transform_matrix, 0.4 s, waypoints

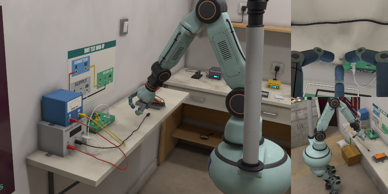R 464 -71 75, 47 -8 -88, 42 90 14, 22, tips 0 -19 133, 17 10 132, -17 10 133. Base. Camera -105 1250 644, 35 -88 -33, -92 -39 7
matrix: -0.777 0.423 0.466 0.464 0.439 0.895 -0.080 -0.071 -0.451 0.142 -0.881 0.075; gripper: 0.022; thumb: 0.000 -0.019 0.133; index: 0.017 0.010 0.132; middle: -0.017 0.010 0.133
base: 0.000 0.000 0.000

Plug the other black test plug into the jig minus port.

matrix: -0.945 0.221 0.242 0.457 0.132 0.933 -0.335 -0.132 -0.300 -0.285 -0.910 0.072; gripper: 0.023; thumb: 0.000 -0.018 0.133; index: 0.016 0.010 0.133; middle: -0.016 0.010 0.133
